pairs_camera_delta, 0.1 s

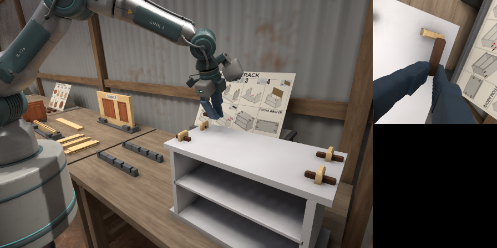R 110 -34 759, 25 80 55, 60 -57 56, 11. Base. Camera 1361, -5 -94 -33

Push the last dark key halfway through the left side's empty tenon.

position x=+0 y=+7 z=+4 rotation rx=-0.1 ry=+0.1 rz=+0.1 grip=-5 | base forward=+0 left=+0 turn_left=+0.0
